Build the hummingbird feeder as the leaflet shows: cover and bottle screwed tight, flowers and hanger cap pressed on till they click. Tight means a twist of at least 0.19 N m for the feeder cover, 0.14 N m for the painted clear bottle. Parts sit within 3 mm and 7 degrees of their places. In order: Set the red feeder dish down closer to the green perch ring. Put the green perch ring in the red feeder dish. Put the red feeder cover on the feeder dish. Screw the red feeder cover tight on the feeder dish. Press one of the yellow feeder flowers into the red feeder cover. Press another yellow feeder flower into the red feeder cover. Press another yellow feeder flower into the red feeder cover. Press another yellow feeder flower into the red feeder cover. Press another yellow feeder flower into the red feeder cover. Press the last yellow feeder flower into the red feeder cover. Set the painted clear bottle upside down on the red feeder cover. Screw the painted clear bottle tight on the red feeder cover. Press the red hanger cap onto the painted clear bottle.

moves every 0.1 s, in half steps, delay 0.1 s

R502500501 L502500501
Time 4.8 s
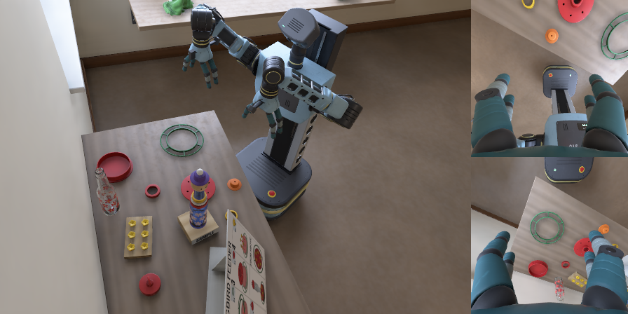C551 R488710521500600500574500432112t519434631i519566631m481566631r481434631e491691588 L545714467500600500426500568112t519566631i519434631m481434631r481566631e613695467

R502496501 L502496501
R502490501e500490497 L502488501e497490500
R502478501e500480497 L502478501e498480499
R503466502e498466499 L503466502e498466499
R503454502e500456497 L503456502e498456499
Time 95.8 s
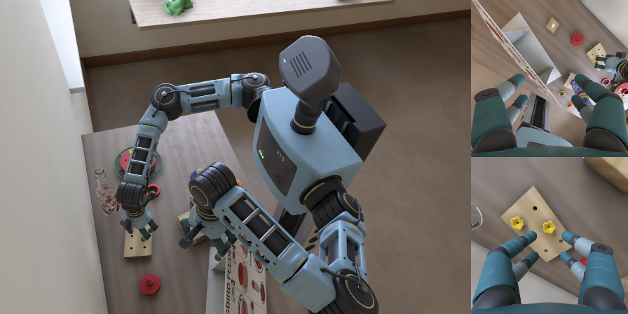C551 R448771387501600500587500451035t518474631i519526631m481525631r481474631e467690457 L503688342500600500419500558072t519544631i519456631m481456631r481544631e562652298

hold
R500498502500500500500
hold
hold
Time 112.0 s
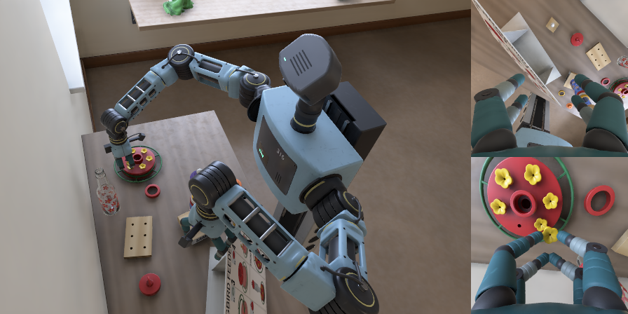C551 R421768456501600499545499411018t518484630i519518631m481505627r481494627e476684502 L503688343500600500419500558072t519544631i519456631m481456631r481544631e562652298

R446514568502540502500
R471524537502522502500
R489522512
hold
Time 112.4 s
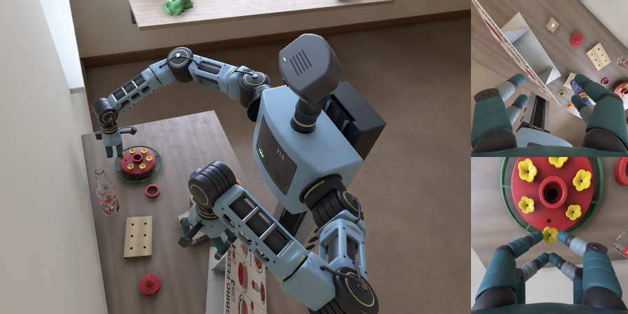C551 R412771468501600499523499403018t518484630i519518631m481505627r481494627e475686501 L503688343500600500419500558072t519544631i519456631m481456631r481544631e562652298

R502502500
hold
hold
hold
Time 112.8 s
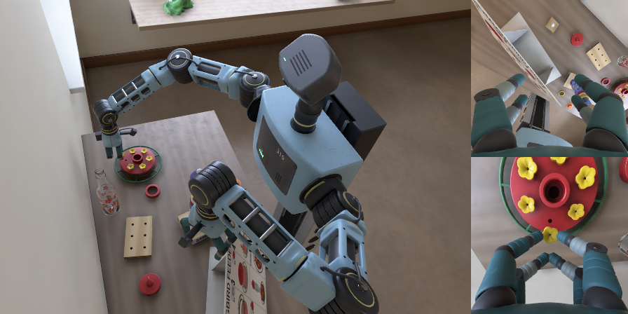C551 R412772468500600500523500403018t518484630i519518631m481505627r481494627e475687500 L503688343500600500419500558072t519544631i519456631m481456631r481544631e562652298

hold
R503498497
hold
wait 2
R512504503
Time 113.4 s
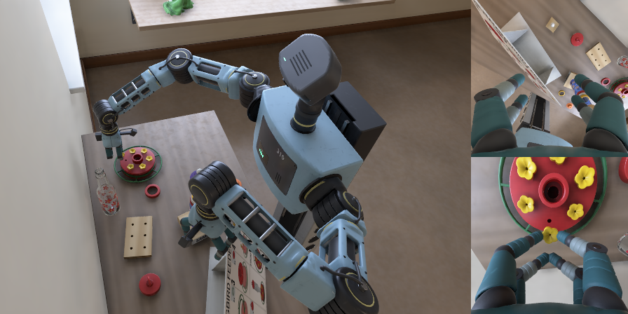C551 R412772468500600500523500403018t518484630i519518631m481505627r481494627e475687500 L503688343500600500419500558072t519544631i519456631m481456631r481544631e562652298

R519512506
R521520507
R515522505
R508522502
